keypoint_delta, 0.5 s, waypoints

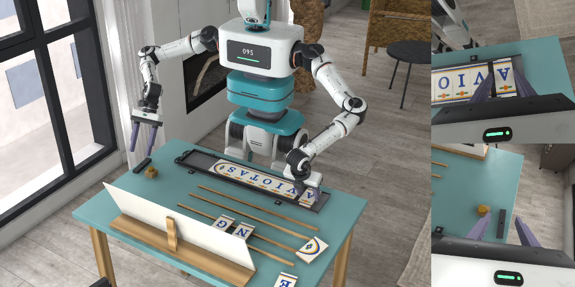R -355 1088 1722, -25 84 -49, -89 0 46, 70. L 307 1143 1466, 26 88 39, 84 0 -55, 60. Base. Camera 1168, -2 52 85, 100 4 0

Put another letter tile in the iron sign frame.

R500500500500500500500500500 L465500523503500498496500503 B500500500
